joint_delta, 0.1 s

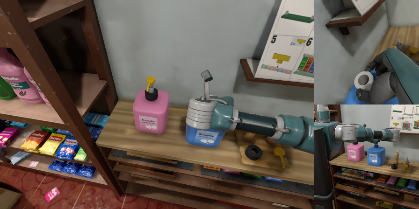R joints 76 49 -89 121 18 -110 173, 577 -221 239, 81 -1 -58, -1 -100 -1, 23, tips 15 20 124, 15 72 125, 6 45 62, -10 43 56, -22 41 51. Torso joints 777. Base. Camera 135 -3 651, 71 1 -71, 1 -100 0

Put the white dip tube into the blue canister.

R467496509492474506502485t502521495i503479494m500500500r500500500l501500500 T499 B500500500
